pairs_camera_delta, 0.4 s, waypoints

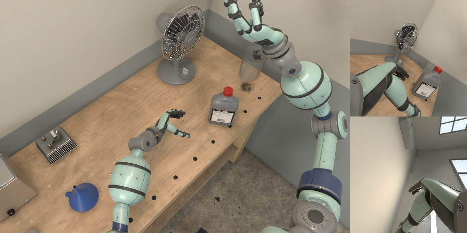R 155 -277 593, -32 -91 -27, -68 41 -60, 96, tips 15 -12 123, 23 106 124, 6 106 125, -10 40 66. L 35 30 1025, 84 16 52, 19 82 -55, 86, tips 15 3 124, 21 -97 125, 4 -98 125, -12 -98 122. Camera 1043, 1 -56 -83

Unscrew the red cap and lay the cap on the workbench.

R: position x=-13 y=-32 z=+74 rotation rx=-26.8 ry=-4.8 rz=-3.1 thumb thumb_x=+0 thumb_y=+0 thumb_z=+0 index index_x=-1 index_y=+0 index_z=+0 middle middle_x=-1 middle_y=+0 middle_z=+0 ring ring_x=+0 ring_y=-1 ring_z=+1 | L: position x=+6 y=+1 z=+15 rotation rx=-0.2 ry=-0.4 rz=+0.6 grip=-1 thumb thumb_x=+0 thumb_y=+0 thumb_z=+0 index index_x=+0 index_y=+0 index_z=+0 middle middle_x=+0 middle_y=+0 middle_z=+0
